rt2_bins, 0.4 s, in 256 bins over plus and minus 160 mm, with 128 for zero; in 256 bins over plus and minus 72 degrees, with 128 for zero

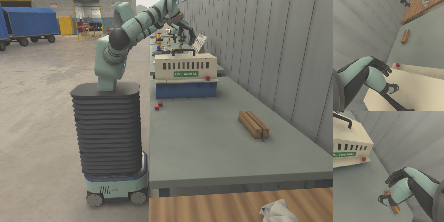R 470 -349 382, 0 0 -100, 96 29 0, 33, tips 12 16 104, 18 62 105, 3 62 105. L 471 -7 359, 0 -1 -100, -82 57 -1, 33, tips 12 -17 105, 18 -62 106, 3 -62 105. Base. Camera 299 -1576 507, 5 93 -37, 100 -6 -2

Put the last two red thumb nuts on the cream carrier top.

0 127 126 127 128 128 128 149 128 128 128 128 128 128 128 128 128 128 127 128 128 128 128 150 128 128 128 128 128 128 128 128 128 92 55 128
